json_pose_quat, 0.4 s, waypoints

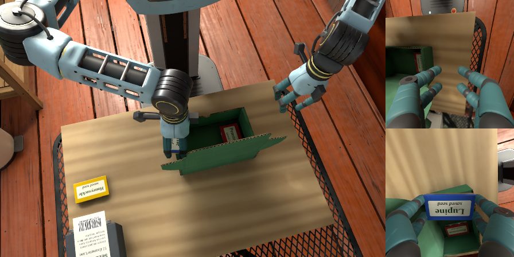R 486 -103 854, -1 -1 -100, -97 24 0, 84, tips 19 -50 131, 19 50 131, -19 50 131, -19 -50 131. L 476 198 892, -1 -17 -98, 0 99 -17, 28, tips 18 22 131, 19 -23 131, -19 -23 131, -19 22 131. Base. Camera 773 -133 1560, -39 10 -92, 24 97 0
{"right": {"position": [0.486, -0.103, 0.854], "rotation": [0.006, 0.616, -0.788, 0.003], "gripper": 0.084, "thumb": [0.019, -0.050, 0.131], "index": [0.019, 0.050, 0.131], "middle": [-0.019, 0.050, 0.131], "ring": [-0.019, -0.050, 0.131]}, "left": {"position": [0.476, 0.198, 0.892], "rotation": [0.005, -0.001, -0.996, 0.087], "gripper": 0.028, "thumb": [0.018, 0.022, 0.131], "index": [0.019, -0.023, 0.131], "middle": [-0.019, -0.023, 0.131], "ring": [-0.019, 0.022, 0.131]}, "base": [0.000, 0.000, 0.000]}

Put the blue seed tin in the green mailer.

{"right": {"position": [0.489, -0.004, 0.842], "rotation": [0.002, 0.708, -0.706, 0.002], "gripper": 0.069, "thumb": [0.019, -0.034, 0.131], "index": [0.019, 0.026, 0.131], "middle": [-0.019, 0.026, 0.131], "ring": [-0.019, -0.027, 0.131]}, "left": {"position": [0.476, 0.199, 0.891], "rotation": [0.004, -0.002, -0.996, 0.088], "gripper": 0.029, "thumb": [0.018, 0.023, 0.131], "index": [0.019, -0.022, 0.132], "ring": [-0.019, 0.023, 0.131]}}
